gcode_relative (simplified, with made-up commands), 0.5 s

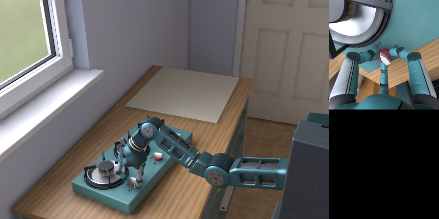R 40 638 79, 0 0 -100, 41 -91 0, 27, tips 0 -21 152, 20 12 152, -18 10 152. Base. Camera -880 20 1004, 77 41 -49, 47 -89 -1

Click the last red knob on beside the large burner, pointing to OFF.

G91 G1 X-0.3 Y-0.3 Z-12.5 A0.0 B0.0 C0.0 S11.7
M100 (thumb) -1.0 -0.7 0.8
M100 (index) -2.0 4.5 0.8
M100 (middle) 4.9 -3.9 -6.1
